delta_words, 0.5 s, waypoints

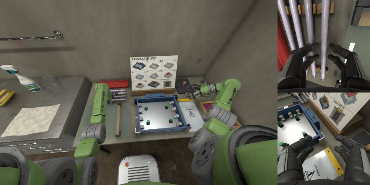R 411 597 489, -69 64 33, 43 0 90, 62, tips 18 -39 146, 18 39 147, -18 39 147, -18 -39 147. L -268 734 504, -3 96 27, 8 27 -96, 24, tips 18 20 146, 18 -20 146, -18 -20 146, -18 20 146. Base. Camera 767, 0 78 63, 100 0 0

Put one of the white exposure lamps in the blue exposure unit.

R right 0 open 1t500500500i500500500m500500500r500500500 L down 7 away 1 tipaway 0 close 18t500490498i500513497m500513497r500487497 B500500500
